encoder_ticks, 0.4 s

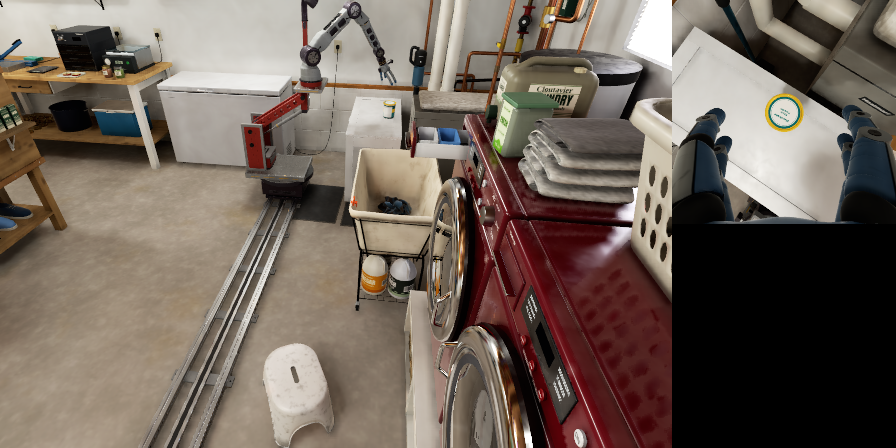R joints -31 44 103 12 7 75, 817 349 930, 37 25 -89, 55 -83 0, 126, tips 18 -74 147, 18 74 147, -18 74 147, -18 -74 147. Torso joints 488. Base. Camera 785 -2913 1785, -10 81 -58, 99 12 1
1699,2544,3222,2190,2124,2901,126,18,-74,147,18,74,147,-18,74,147,-18,-74,147,488,0,0,2048

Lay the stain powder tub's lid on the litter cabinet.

1684,2521,3270,2176,2100,2927,126,18,-74,147,18,74,147,-18,74,147,-18,-74,147,446,0,0,2048
